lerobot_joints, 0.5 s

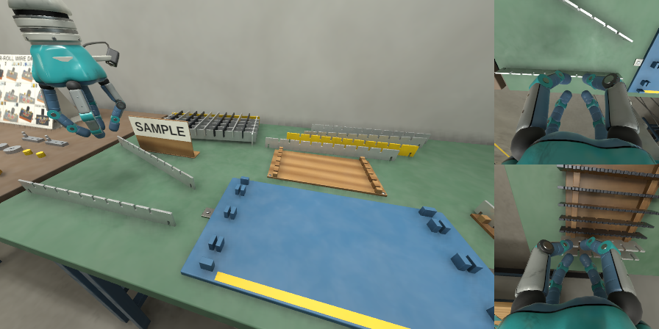R joints 41 92 -60 86 -83 71 -136, 386 -595 108, -1 -1 -100, 77 -63 0, 19, tips 0 -17 123, 16 0 123, 0 16 123, -16 0 123. L joints 67 87 -73 120 -88 77 8, 379 372 167, 1 0 -100, 77 -64 0, 27, tips 0 21 123, 20 0 123, 0 -20 123, -20 0 123. Torso joints 535. Base. Head 16 33. Camera 161 25 288, 80 24 -55, 28 -96 0
{"right_j1.pos": 41.4, "right_j2.pos": 92.1, "right_j3.pos": -59.7, "right_j4.pos": 86.5, "right_j5.pos": -83.5, "right_j6.pos": 70.7, "right_j7.pos": -136.3, "right_grip.pos": 15, "right_thumb_x.pos": 0.0, "right_thumb_y.pos": -16.6, "right_thumb_z.pos": 123.3, "right_index_x.pos": 16.2, "right_index_y.pos": 0.0, "right_index_z.pos": 123.3, "right_middle_x.pos": 0.0, "right_middle_y.pos": 16.2, "right_middle_z.pos": 122.9, "right_ring_x.pos": -16.2, "right_ring_y.pos": 0.0, "right_ring_z.pos": 123.3, "left_j1.pos": 67.4, "left_j2.pos": 86.8, "left_j3.pos": -73.1, "left_j4.pos": 120.2, "left_j5.pos": -88.2, "left_j6.pos": 76.7, "left_j7.pos": 8.3, "left_grip.pos": 22, "left_thumb_x.pos": 0.0, "left_thumb_y.pos": 20.6, "left_thumb_z.pos": 123.3, "left_index_x.pos": 20.0, "left_index_y.pos": 0.0, "left_index_z.pos": 123.0, "left_middle_x.pos": 0.0, "left_middle_y.pos": -20.0, "left_middle_z.pos": 123.0, "left_ring_x.pos": -20.0, "left_ring_y.pos": 0.0, "left_ring_z.pos": 123.0, "t1.pos": 534.6, "forward.pos": 0.0, "left.pos": 0.0, "turn_left.pos": 0.0, "pan.pos": 16.4, "tilt.pos": 33.3}

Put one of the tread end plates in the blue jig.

{"right_j1.pos": 40.9, "right_j2.pos": 92.8, "right_j3.pos": -59.7, "right_j4.pos": 86.9, "right_j5.pos": -83.2, "right_j6.pos": 70.3, "right_j7.pos": -136.6, "right_grip.pos": 15, "right_thumb_x.pos": 0.0, "right_thumb_y.pos": -15.9, "right_thumb_z.pos": 122.5, "right_index_x.pos": 16.1, "right_index_y.pos": 0.0, "right_index_z.pos": 122.7, "right_middle_x.pos": 0.0, "right_middle_y.pos": 16.6, "right_middle_z.pos": 123.0, "right_ring_x.pos": -16.1, "right_ring_y.pos": 0.0, "right_ring_z.pos": 122.7, "left_j1.pos": 67.5, "left_j2.pos": 86.7, "left_j3.pos": -73.0, "left_j4.pos": 120.5, "left_j5.pos": -88.2, "left_j6.pos": 76.7, "left_j7.pos": 8.6, "left_grip.pos": 21, "left_thumb_x.pos": 0.0, "left_thumb_y.pos": 21.3, "left_thumb_z.pos": 123.3, "left_index_x.pos": 19.9, "left_index_y.pos": 0.0, "left_index_z.pos": 123.5, "left_middle_x.pos": 0.0, "left_middle_y.pos": -19.9, "left_middle_z.pos": 123.5, "left_ring_x.pos": -19.9, "left_ring_y.pos": 0.0, "left_ring_z.pos": 123.5, "t1.pos": 534.6, "forward.pos": 17.2, "left.pos": -3.3, "turn_left.pos": 5.2, "pan.pos": 16.4, "tilt.pos": 33.3}
